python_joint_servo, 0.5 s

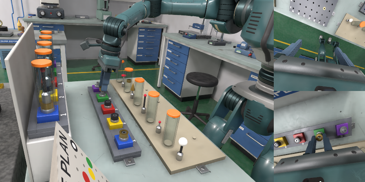R joints 88 48 -102 84 -98 69 -133, 553 -296 926, 17 -3 -98, -15 -99 0, 23. L joints -25 131 41 117 126 -81 47, 371 251 1159, 0 0 -100, 0 -100 0, 110. Torso joints 441. Base. Camera 794 304 1213, -49 -76 -42, -86 51 8
right.servo_j([1.531, 0.840, -1.782, 1.470, -1.706, 1.209, -2.314])
right.gripper.move(0.023)
left.servo_j([-0.438, 2.279, 0.707, 2.034, 2.201, -1.418, 0.813])
left.gripper.move(0.110)
torso.move(0.441)
base.move(0.000, 0.000, 0.000)

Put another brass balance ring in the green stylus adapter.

right.servo_j([1.519, 0.837, -1.785, 1.465, -1.713, 1.196, -2.313])
right.gripper.move(0.019)
